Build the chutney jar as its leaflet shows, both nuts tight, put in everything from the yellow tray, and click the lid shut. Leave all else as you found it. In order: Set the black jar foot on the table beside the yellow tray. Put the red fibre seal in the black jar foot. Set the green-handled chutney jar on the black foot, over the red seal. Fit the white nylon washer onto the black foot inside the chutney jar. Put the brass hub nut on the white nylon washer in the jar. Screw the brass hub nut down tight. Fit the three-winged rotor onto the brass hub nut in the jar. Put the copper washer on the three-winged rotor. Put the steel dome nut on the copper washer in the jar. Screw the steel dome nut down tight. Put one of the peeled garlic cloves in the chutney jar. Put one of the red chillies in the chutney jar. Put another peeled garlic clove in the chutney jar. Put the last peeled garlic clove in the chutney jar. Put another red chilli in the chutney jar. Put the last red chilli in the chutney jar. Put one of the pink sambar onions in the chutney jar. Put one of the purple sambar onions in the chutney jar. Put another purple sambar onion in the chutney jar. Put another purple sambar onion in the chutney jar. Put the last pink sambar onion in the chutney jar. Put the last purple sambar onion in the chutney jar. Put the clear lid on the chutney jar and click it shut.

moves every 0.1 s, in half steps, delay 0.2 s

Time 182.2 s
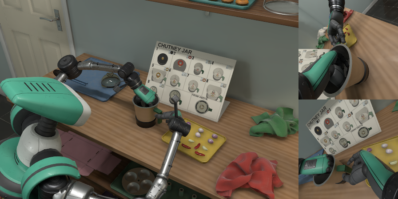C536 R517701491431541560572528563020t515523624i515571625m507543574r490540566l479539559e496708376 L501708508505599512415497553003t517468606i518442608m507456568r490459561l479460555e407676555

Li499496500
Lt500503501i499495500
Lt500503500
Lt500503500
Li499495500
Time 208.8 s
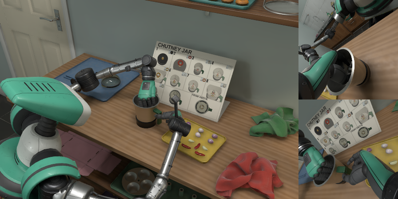C536 R517701491431540560572528563020t515522624i515571625m507543574r490540566l479539559e496708376 L501704506514599495525501597016t515475624i516431626m506456572r491460564l479461559e428687544

L498500498500424500500m500501501
L498498498498412500500
L498496498498408498500e434482539
L500498498500406498500
L501498496500406498500
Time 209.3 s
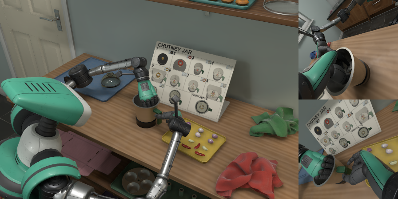C536 R517701491431541560572528563020t515522624i515571625m507543574r490540566l479539559e496709376 L501704506514599503473501596016t515475624i516432626m506456574r491460566l479461559e417686553

L501500496500408498500e468460505
L502498498500408498500
L502498498500406498500
L502498498500406498500e515446468
L502498500502406498500
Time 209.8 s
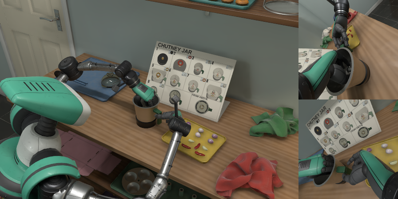C536 R517701491431540560572528563020t515522624i515571625m507543574r490540566l479539559e496708376 L501704506506599513406502533016t515475624i516432626m507457574r491460566l479461559e408675555

L502498500502406500500
L502496500502408500500e548458441
L502496502502408500500
L502498502502406500500
L502498502502406500500e557482426
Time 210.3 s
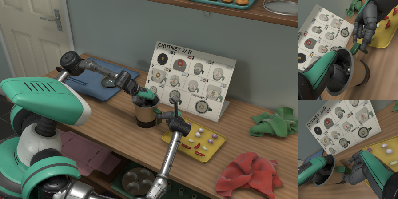C536 R517701491431541560572528563020t515522624i515571625m507543574r490540566l479539559e496709376 L501704507495599512414502449016t515475624i516432626m507457574r491460566l479461559e418663541

L500498500502418502500t500495500i500506500
L498496500502436502500
L498500500502458502500t500495500i500507500
L500500500502482500500t500500499i500503500
Lt500496499i500505498r499500499
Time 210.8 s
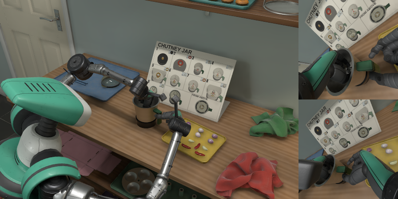C536 R517701491431541560572528563020t515522624i515571625m507543574r490540566l479539559e496709376 L501704507488599505470502405010t515472625i516437626m507457574r491460566l479461559e429662527

Lt501491498i501509497m500500497r500500497l500500498
Lt501486497i502512496r500500497
L498498500500510500500m500500497r500500497l501500497
L498498498500524500500t501486496i502512496m500500497r500500497
L498498498500542500500t501487496m500500497r500500497l501499498e476492527
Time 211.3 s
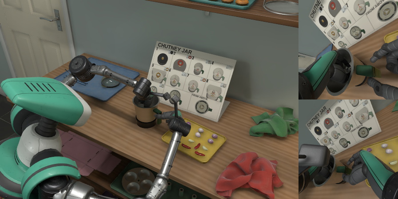C536 R517701491431541560572528563020t515522624i515571625m507543574r490540566l479539559e496709376 L502704507488599506473502404007t515470624i516440625m507456571r490460563l479461558e429662527

L498500498500560500500m500500497r500500497l500500498
L496500499500572500500m500500497r500500497l500500498
L496500499498576500500e453510557
L496500499498576502500m500500497r500499498l500499498
L497498497500576500500
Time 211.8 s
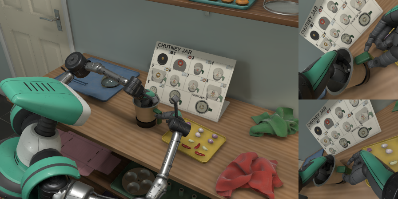C536 R517701491431540560572528563020t515522624i515571625m507543574r490540566l479539559e496708376 L501704506492599512430503429006t516469624i516440625m507456567r490460559l479460554e420662539

L496498499500576500500
L496500499498576500500m500499498r499499499l500499499e459532546
L498500500498576500500
L498500500498576500500
L498500500498576502500r500499499l500499499
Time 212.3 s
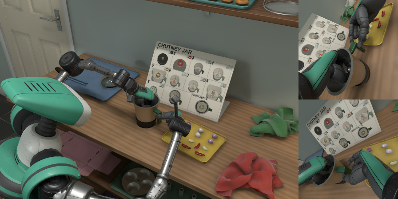C536 R517701491431541560572528563020t515522624i515571625m507543574r490540566l479539559e496709376 L501704506500599515401503485007t516469624i516440625m507456564r490459557l479459552e411668550

L498498502498574502500e489536520
L498498502498576500500
L498498502498576500500
L498500502498576500500
L498498500500576500500e531522490
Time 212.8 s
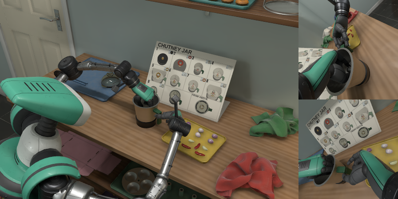C536 R517701491431541560572528563020t515522624i515571625m507543574r490540566l479539559e496708376 L501704506511599511420502560007t516469624i516440625m507455563r490458556l478458551e408681557

L498498500500576500500
L500498502500576500500
L500498502500576500500
L500498502502576500500
L498498500502568502500e551494456
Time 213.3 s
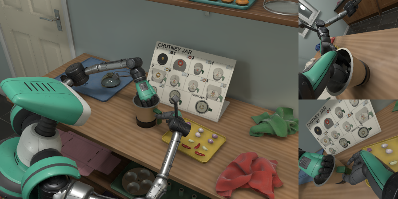C536 R517701491431541560572528563020t515522624i515571625m507543574r490540566l479539559e496708376 L501704507515599501478502597007t516470624i516440625m507455563r490458556l478458551e419687552

L498498500502554502500
L498496500502534500500t500494498i501506498
L498494500502514500500t500499500i500499500
Lt500501500
Lt500501500i500499500
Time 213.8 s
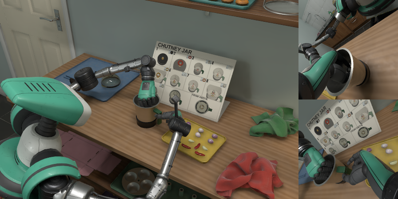C536 R517701491431541560572528563020t515522624i515571625m507543574r490540566l479539559e496708376 L501704506514599495526502597008t516470624i515439625m507455563r490458556l478458551e428686544

Lt500502500i500499500
Lt500502500i500497500
Lt500504500i500496500
Lt500502500i500495500m500500502r500501502l500501501
Lm500502507r500502506l501502505
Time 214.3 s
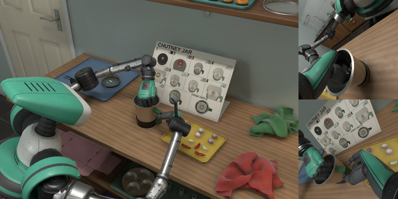C536 R517701491431541560572528563020t515522624i515571625m507543574r490540566l479539559e496708376 L501703506514599495526501597012t516473624i515437626m507455563r490458556l478458551e428686544

Lm500501509l500501503
L500500500l501502505
Lm499500502r500500502l500500503
Lm499500502r500500502l500500502
L498500498500490500500m500500502r500500502l500500502
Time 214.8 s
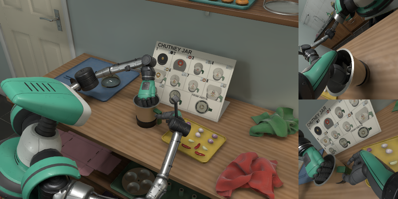C536 R517701491431540560572528563020t515522624i515571625m507543574r490540566l479539559e496708376 L501703507514599495526501597016t516475624i515431626m507457571r490460562l478460555e428686544

L498502498500472500500m500500502r500500502
L498502500500448500500r500500502
L498500500500424500500r500500502e440496548
L500498498498412500500l501501501
L501498496498408498500
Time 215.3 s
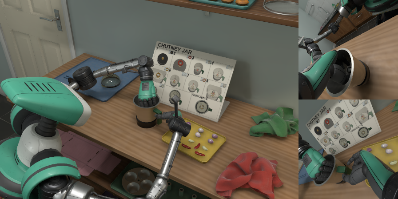C536 R517701491431540560572528563020t515522624i515571625m507543574r490540566l479539559e496709376 L501704506514599499505501600015t516475624i516431626m506457574r490460565l478460559e424687548

L501500496500406498500e443474526
L500498498500406498500
L500496498500408498500e465456503
L500498498500408498500
L502498498500408498500
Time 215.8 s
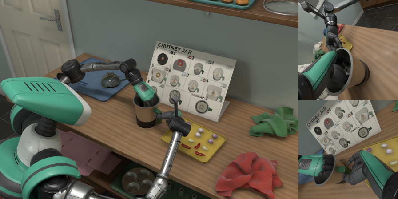C536 R517701491431540560572528563020t515522624i515571625m507543574r490540566l479539559e496708376 L501704506510599510422501563015t516475624i516431626m506457574r490460566l479461560e407678556

L502500500500406498500e515448468
L502498500500406500500
L502496500502406500500
L502498500502406500500e550458439
L502498502502406500500
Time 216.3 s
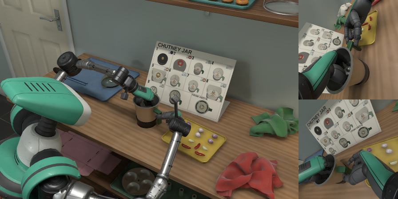C536 R517701491431541560572528563020t515522624i515571625m507543574r490540566l479539559e496708376 L501704506500599513402502481015t516475624i516431626m506457574r490460566l479461560e412666548

L502498502504406501500e554472430
L502498502504408501500
L500498500502418502500t500495500i500505500
L500500500502436502500e538500449
L500500502502458502500i500506500
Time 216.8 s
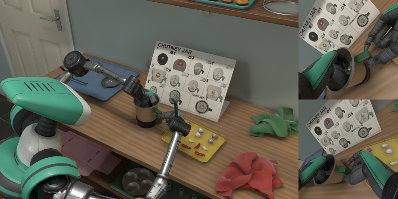C536 R517701491431541560572528563020t515522624i515571625m507543574r490540566l479539559e496708376 L501704507490599508450502413015t516474624i516431626m506457574r490460566l479461560e426661531

L498496500502482500500t499496500i500506500
L498498500t500498499i500503499
Lt500493498i501507497m500500498r500499498l500499498
Lt501489497i502511496m500500497r500500497l500500497
L500498500500508500500t501488497m500500497r500500497l501500497
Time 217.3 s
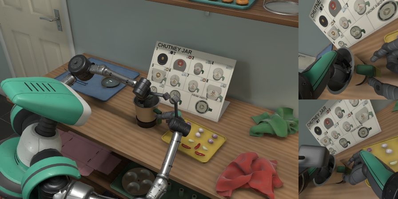C536 R517701491431541560572528563020t515522624i515571625m507543574r490540566l479539559e496708376 L501704507488599506474502403008t515470624i516438626m506457574r490460566l479461560e429661526

L500498500500524500500i502511497m500500497r500500497l501500497
L500498498500544500500m500500497r500500497
L498498498498562500500i501512496m500500497r500500497l500500498e464496543
L498498498498572500500t501488497m500500497r500500497l500500498
L497500497500574500500
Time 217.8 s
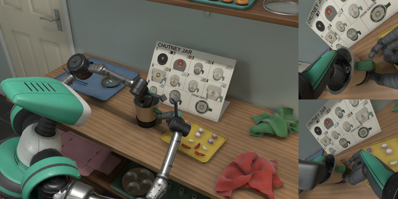C536 R517701491431540560572528563020t515522624i515571625m507543574r490540566l479539559e496708376 L501704507489599508457503410006t516469624i516439625m506457569r490460562l479461555e426660530

L497500497500576500500m500500497r500499497l500499498
L497500497498576500500e454520553
L496498499498576500500
L496498499498576500500t500489497m500499498r499499499l500499499
L496500499498574500500
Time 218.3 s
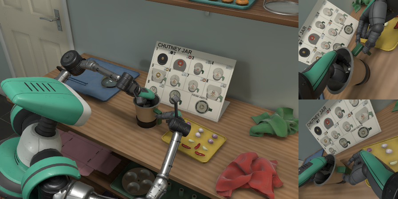C536 R517701491431541560572528563020t515522624i515571625m507543574r490540566l479539559e496708376 L501704507497599514406503465006t516468624i515438625m506456565r490459557l479460552e412665547

L496500499500574500500
Rt500501500 L496500499500576500500r500499499l500499499e480534526
L498500500498576502500
L498498500498576500500
L498498502500576500500
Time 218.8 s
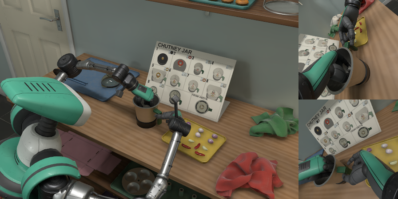C536 R517701491431541560572528563020t515522624i515571625m507543574r490540566l479539559e496708376 L501704506507599513406502534006t515468624i515438625m506455563r490458556l478458551e406675556

L498498502500576500500
L498498502500576500500e530528492
L498498502500576500500
L498498502500576500500
L500498502500576500500e550508468
